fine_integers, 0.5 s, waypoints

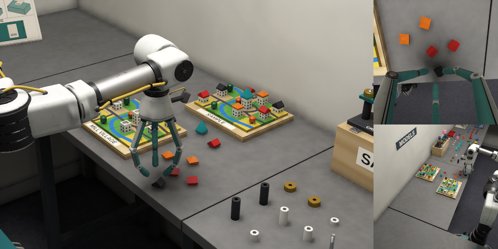R 318 -561 46, -1 1 -100, -55 -83 0, 37, tips 0 -25 200, 22 13 200, -22 12 200. Base. Camera -401 -1537 833, 56 67 -48, 77 -63 1
31810,-56113,4604,-30023,9059,140,3733,0,-2518,19977,2157,1278,19987,-2164,1240,19969,0,0,0

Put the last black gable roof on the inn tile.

31680,-57095,3934,-30058,9176,18,3738,0,-2524,19974,2159,1291,19981,-2224,1267,19964,4,8,0
